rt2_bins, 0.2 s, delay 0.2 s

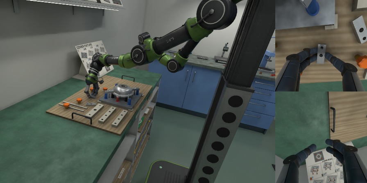R 592 -436 162, 38 14 -91, 7 98 18, 24, tips 0 -21 145, 12 20 147, -12 20 147. L 688 80 29, 0 0 -100, 18 98 0, 18, tips 0 18 145, 12 -17 147, -12 -17 147. Base. Camera 142 983 560, 23 -88 -41, -94 -31 12

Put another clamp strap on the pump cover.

0 128 128 128 128 128 128 206 128 128 128 128 128 128 128 128 128 128 128 134 128 128 128 252 128 128 128 128 128 128 128 128 128 128 128 128
